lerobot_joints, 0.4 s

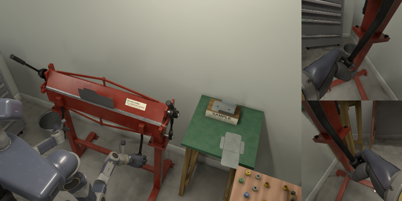R joints 32 15 -50 62 -47 -51 146, 578 -286 525, 72 7 -69, 8 -100 -3, 22, tips 15 29 124, 21 65 125, 4 66 125, -12 66 121, -28 66 109. L joints 14 12 -24 62 -53 -46 141, 581 283 525, 71 -8 -69, -9 -100 3, 7, tips 15 -30 124, 19 -51 122, 5 -53 122, -13 -56 119, -27 -65 109. Torso joints 407. Base. Camera -290 -723 1945, 66 28 -69, 39 -92 0
{"right_j1.pos": 32.5, "right_j2.pos": 14.8, "right_j3.pos": -49.9, "right_j4.pos": 62.3, "right_j5.pos": -47.4, "right_j6.pos": -50.7, "right_j7.pos": 146.1, "right_grip.pos": 23, "right_thumb_x.pos": 15.1, "right_thumb_y.pos": 28.8, "right_thumb_z.pos": 124.5, "right_index_x.pos": 21.4, "right_index_y.pos": 65.3, "right_index_z.pos": 125.2, "right_middle_x.pos": 3.8, "right_middle_y.pos": 65.6, "right_middle_z.pos": 125.1, "right_ring_x.pos": -12.4, "right_ring_y.pos": 66.3, "right_ring_z.pos": 121.3, "right_little_x.pos": -28.0, "right_little_y.pos": 65.9, "right_little_z.pos": 109.2, "left_j1.pos": 14.5, "left_j2.pos": 12.0, "left_j3.pos": -24.2, "left_j4.pos": 62.1, "left_j5.pos": -52.8, "left_j6.pos": -46.3, "left_j7.pos": 141.3, "left_grip.pos": 8, "left_thumb_x.pos": 15.3, "left_thumb_y.pos": -29.5, "left_thumb_z.pos": 123.9, "left_index_x.pos": 18.9, "left_index_y.pos": -51.3, "left_index_z.pos": 122.3, "left_middle_x.pos": 5.5, "left_middle_y.pos": -52.7, "left_middle_z.pos": 122.1, "left_ring_x.pos": -12.7, "left_ring_y.pos": -56.5, "left_ring_z.pos": 119.1, "left_little_x.pos": -27.4, "left_little_y.pos": -65.3, "left_little_z.pos": 109.1, "t1.pos": 407.4, "forward.pos": 0.0, "left.pos": 0.0, "turn_left.pos": 0.0}

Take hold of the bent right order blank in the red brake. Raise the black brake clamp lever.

{"right_j1.pos": 34.2, "right_j2.pos": 12.8, "right_j3.pos": -49.6, "right_j4.pos": 65.3, "right_j5.pos": -47.8, "right_j6.pos": -50.7, "right_j7.pos": 143.6, "right_grip.pos": 41, "right_thumb_x.pos": 15.1, "right_thumb_y.pos": 19.2, "right_thumb_z.pos": 124.3, "right_index_x.pos": 21.4, "right_index_y.pos": 73.8, "right_index_z.pos": 125.1, "right_middle_x.pos": 3.8, "right_middle_y.pos": 74.3, "right_middle_z.pos": 125.0, "right_ring_x.pos": -12.4, "right_ring_y.pos": 75.0, "right_ring_z.pos": 121.2, "right_little_x.pos": -27.7, "right_little_y.pos": 76.8, "right_little_z.pos": 109.2, "left_j1.pos": 15.0, "left_j2.pos": 10.5, "left_j3.pos": -23.9, "left_j4.pos": 64.9, "left_j5.pos": -52.2, "left_j6.pos": -46.9, "left_j7.pos": 139.4, "left_grip.pos": 42, "left_thumb_x.pos": 14.8, "left_thumb_y.pos": -18.9, "left_thumb_z.pos": 123.9, "left_index_x.pos": 20.7, "left_index_y.pos": -74.5, "left_index_z.pos": 125.0, "left_middle_x.pos": 4.3, "left_middle_y.pos": -73.8, "left_middle_z.pos": 125.2, "left_ring_x.pos": -12.3, "left_ring_y.pos": -74.3, "left_ring_z.pos": 121.9, "left_little_x.pos": -27.4, "left_little_y.pos": -77.8, "left_little_z.pos": 109.1, "t1.pos": 407.4, "forward.pos": 0.1, "left.pos": 0.1, "turn_left.pos": 0.0}
